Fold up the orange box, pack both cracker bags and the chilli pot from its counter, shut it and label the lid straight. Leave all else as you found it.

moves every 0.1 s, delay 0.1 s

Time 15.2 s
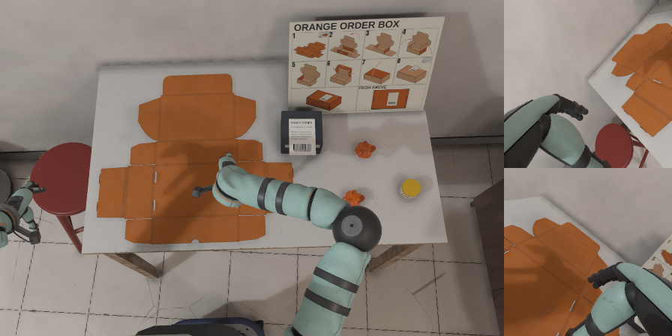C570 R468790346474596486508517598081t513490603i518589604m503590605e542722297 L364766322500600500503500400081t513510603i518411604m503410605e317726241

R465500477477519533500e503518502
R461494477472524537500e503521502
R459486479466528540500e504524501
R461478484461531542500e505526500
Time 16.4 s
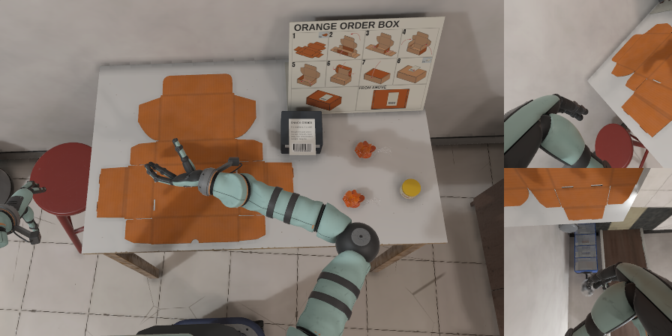C570 R443753360459477588410524464081t513490603i518589604m503590605e547751295 L365765322500600500503500400081t513510603i518411604m503410605e317726241

R533494533442533552500
R539509524447533548500e496531493
R543520514453532543500e498529491
R542527504457531538500e498529490
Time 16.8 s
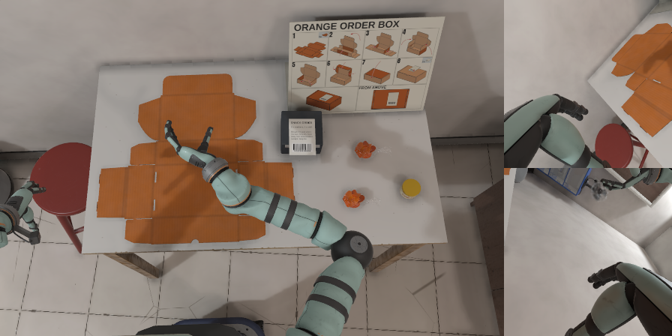C570 R459759369499532595412454514081t513490603i518589604m503590605e546763293 L364765322500600500503500400081t513510603i518411604m503410605e317726241

R540533495460530533500e498528489
R537535488464529528500e498525489
R534533483468526523500
R530531479471523519500
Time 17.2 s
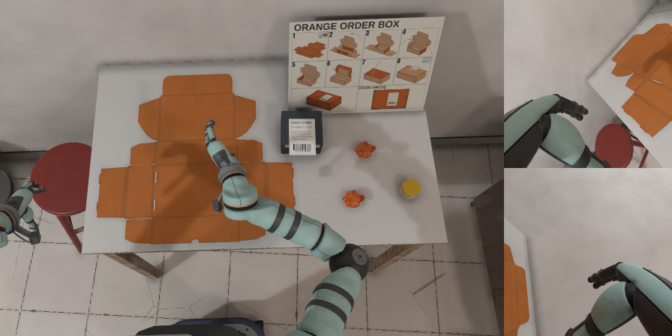C570 R475775364507579561454448572081t513490603i518589604m503590605e546774287 L365765322500600500503500400081t513510603i518411604m503410605e317726241

R526527477474521515500
R522522477478519512500
R520517479482516509500
R516513482486512506500
